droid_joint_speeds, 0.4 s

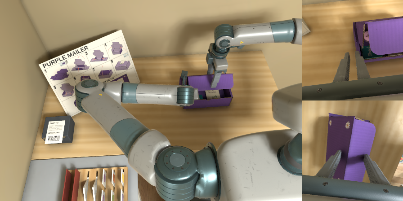R joints 93 16 -100 97 -90 81 -10, 589 -7 183, 3 0 -100, -100 -1 -3, 66. L joints 74 40 -100 133 31 -84 98, 556 140 117, 58 -7 -81, -3 -100 7, 16. Torso joints 762. Base. Camera -111 297 1081, 56 -2 -83, -8 -100 -3

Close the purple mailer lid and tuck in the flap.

[0.00, 0.00, 0.00, 0.00, 0.00, 0.00, 0.00, 0.48, 0.16, -0.08, 0.18, -1.23, 1.47, 0.68, -1.30, 0.87, 0.000, 0.000, 0.000, 0.000]
